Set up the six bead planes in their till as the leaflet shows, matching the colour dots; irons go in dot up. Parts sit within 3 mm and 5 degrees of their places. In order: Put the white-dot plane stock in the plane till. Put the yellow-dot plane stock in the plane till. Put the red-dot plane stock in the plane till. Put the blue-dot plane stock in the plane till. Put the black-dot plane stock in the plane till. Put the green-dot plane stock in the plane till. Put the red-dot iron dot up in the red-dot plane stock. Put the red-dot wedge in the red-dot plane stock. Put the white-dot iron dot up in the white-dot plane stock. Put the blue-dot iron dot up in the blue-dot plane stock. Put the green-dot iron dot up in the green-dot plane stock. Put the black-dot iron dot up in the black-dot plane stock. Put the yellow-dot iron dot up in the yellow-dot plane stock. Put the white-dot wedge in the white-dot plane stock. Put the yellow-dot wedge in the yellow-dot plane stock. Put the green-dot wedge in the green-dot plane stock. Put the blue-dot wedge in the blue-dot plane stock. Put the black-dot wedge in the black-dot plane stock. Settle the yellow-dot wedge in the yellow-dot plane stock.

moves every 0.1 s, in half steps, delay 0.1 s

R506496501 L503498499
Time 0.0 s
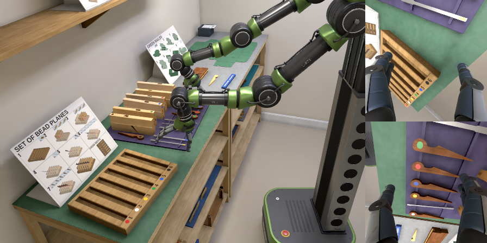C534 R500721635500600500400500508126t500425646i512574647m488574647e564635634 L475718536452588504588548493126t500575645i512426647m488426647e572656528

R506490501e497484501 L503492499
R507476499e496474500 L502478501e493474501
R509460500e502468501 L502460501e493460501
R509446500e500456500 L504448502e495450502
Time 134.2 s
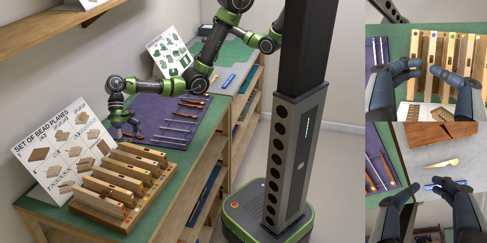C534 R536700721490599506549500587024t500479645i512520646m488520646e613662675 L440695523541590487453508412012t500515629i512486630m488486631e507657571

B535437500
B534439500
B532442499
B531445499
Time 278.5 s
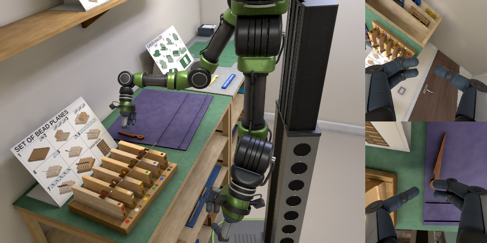C534 R419720576499600503521498598021t500481627i512519629m488520629e509657580 L506670389456585530500534406027t500523629i512479630m488479630e545669457

R488526538501516498500
R489526535501516498500
R492526527503512499500
R496528520503508499500
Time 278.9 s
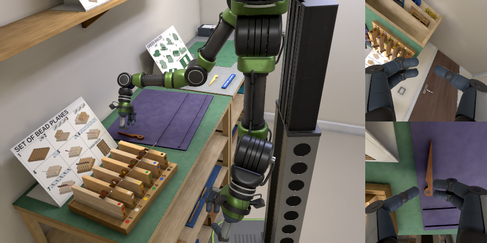C534 R417725583501600503531497595025t500478629i512521630m488521631e506655583 L506670389456585530500534406027t500523629i512479630m488479630e545669457

R499528513
R499528506500502500500
R500522504
hold
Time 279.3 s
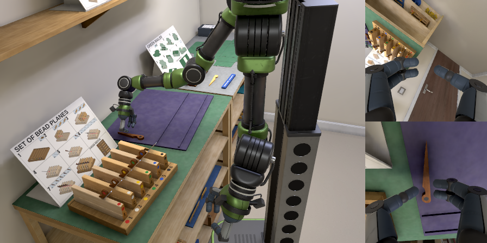C534 R416730584502600504532496595025t500478629i512521631m488521631e504654583 L506670389456585530500534406027t500523629i512479630m488479630e545669457

hold
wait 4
R503498499
R501498498
hold
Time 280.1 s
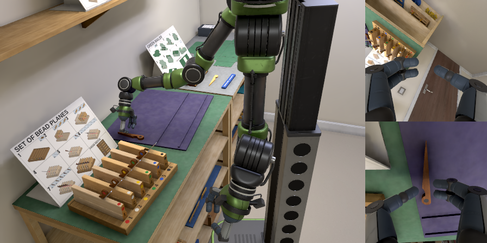C534 R416731584501600504532496595025t500478629i512521631m488521631e504654583 L506670389456585530500534406027t500523629i512479630m488479630e545669457

hold
hold
R504514502
R503526503
R503534503
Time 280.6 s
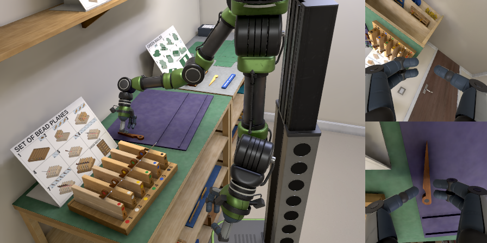C534 R416731584501600504532496595025t500478629i512521631m488521631e504654583 L506670389456585530500534406027t500523629i512479630m488479630e545669457

R502532505499502502500
R503528503
R504524502
R502518501
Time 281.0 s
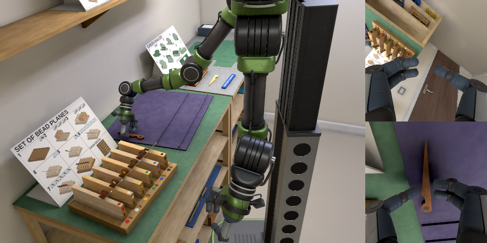C534 R416738585501600503533497594025t500478629i512521631m488521631e501652584 L506670389456585530500534406027t500523629i512479630m488479630e545669457

R502516501
R502510501
hold
R502502501
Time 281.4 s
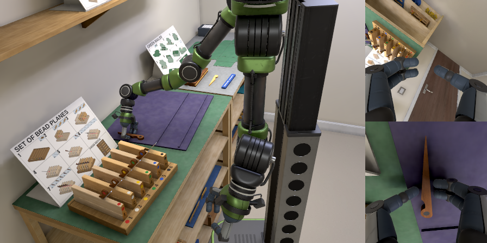C534 R416741584501600503533497594025t500479629i512521631m488521631e500651584 L507670389456585530500534406027t500523629i512479630m488479630e545669457

Rt500499501
hold
Rt500503501i500496500m500496500
Rt500504501i500495500m500495500
Ri500495500m500495500
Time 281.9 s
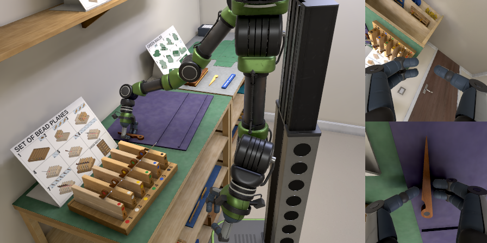C534 R416741584501600503533497594022t500480629i512519631m488519631e500651584 L507670389456585530500534406027t500523629i512479630m488479630e545669457

Rt500504500i500495500m500495500
Rt500504500i500495500m500495500
Rt500504500i500495500m500495500
Rt500499501i500498500m500500499
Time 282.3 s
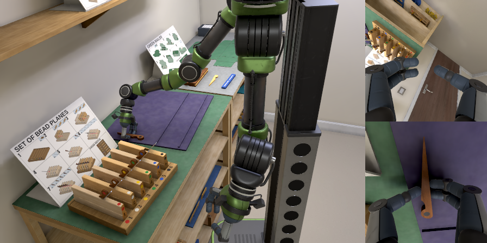C534 R416741584501600503533497594013t500484629i512513631m488514631e500651584 L506670389456585530500534406027t500523629i512479630m488479630e545669457

Rt500502499i500499499m500498499
Rt500505497i500497497m500496497
Rt500507496i500496497m500494497
hold
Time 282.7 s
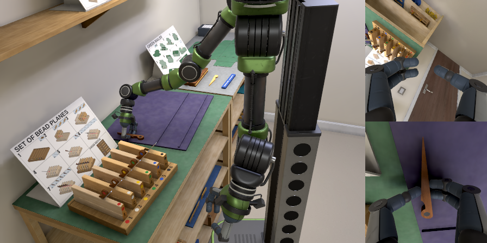C534 R416741584501600503533497594012t500484628i512513630m488513630e500651584 L506670389456585530500534406027t500523629i512479630m488479630e545669457

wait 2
R504498502
R502496501
R502494501
R502490501
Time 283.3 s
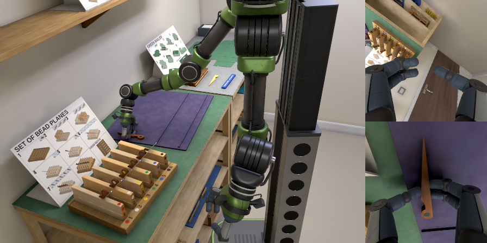C534 R416741585501600503533497594011t500485628i512513630m488513630e500651584 L506670389456585530500534406027t500523629i512479630m488479630e545669457

R502488501
R502486501
R502484501
R503484499
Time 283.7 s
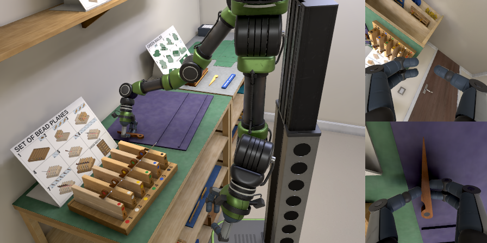C534 R416739585501600503533497594011t500485628i512513630m488513630e501652584 L506670389456585530500534406027t500523629i512479630m488479630e545669457

R503486499
hold
hold
hold
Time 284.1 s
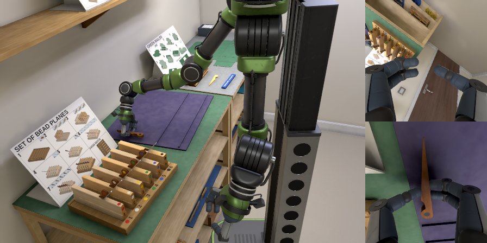C534 R416737584501600503533497594011t500485628i512513630m488513630e502653584 L506670389456585530500534406027t500523629i512479630m488479630e545669457

R502484501
R502468501
R504450502
R504440502
R504442502
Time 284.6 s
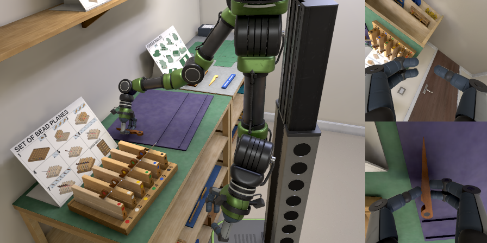C534 R416731584501600503533497594011t500485628i512513630m488513630e505655583 L506670389456585530500534406027t500523629i512479630m488479630e545669457

R502450501
R500468500
hold
R502496501
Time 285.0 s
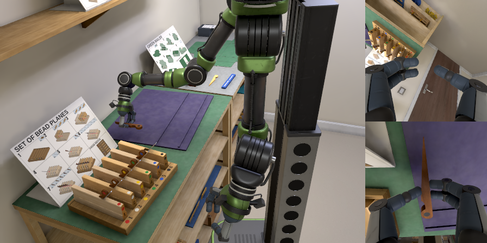C534 R416724584501600503533497594011t500485628i512513630m488513630e506655583 L506670389456585530500534406027t500523629i512479630m488479630e545669457

hold
hold
B499498496
B497491485
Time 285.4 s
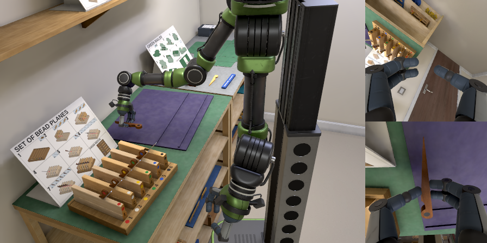C534 R416723585501600503533497594011t500485628i512513630m488513630e506655583 L506670389456585530500534406027t500523629i512479630m488479630e545669457

B495482470
B492473455
B489467442
B486462433
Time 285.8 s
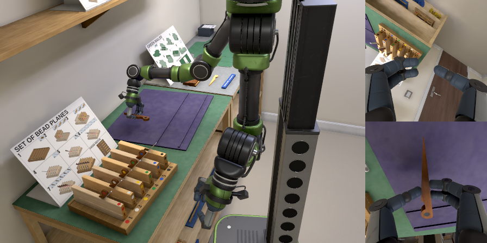C534 R430723613501600504545496589011t500485628i512513630m488513630e519655601 L495670408460585536488534407027t500523629i512479630m488479630e542669471

B485459429
B486459429
B487462433
B488467441
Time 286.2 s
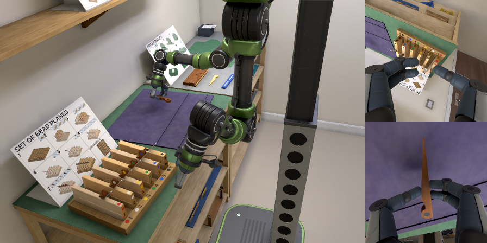C534 R457723653502600503560497580011t500485628i512513630m488513630e539655621 L484670440467585542471533410027t500523629i512479630m488479630e541669488

B490474453
B494482467
B498491483
B501494490
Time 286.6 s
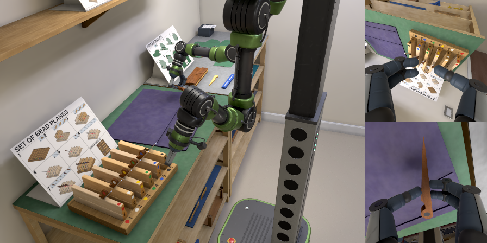C534 R480723676502600502570497571011t500485628i512513630m488513630e559655635 L479670461473585545460533414027t500523629i512479630m488479630e542669504

B504490482
B508482467
B512474452
B514466441
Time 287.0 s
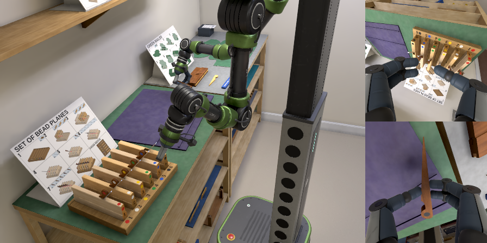C534 R491723691503600503576496565011t500485628i512513630m488513630e569655646 L471671476477584549453534419027t500523629i512479630m488479630e539669517

B515461433
B515459429
B515461430
B514464435
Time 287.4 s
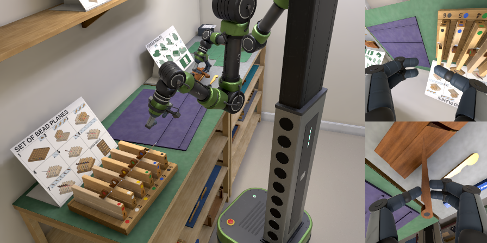C534 R527724728503600501588497548011t500485628i512513630m488513630e592655666 L463670523487585551437533430027t500523629i512479630m488479630e537669546

B512470444
B509476457
B506485472
B503493488
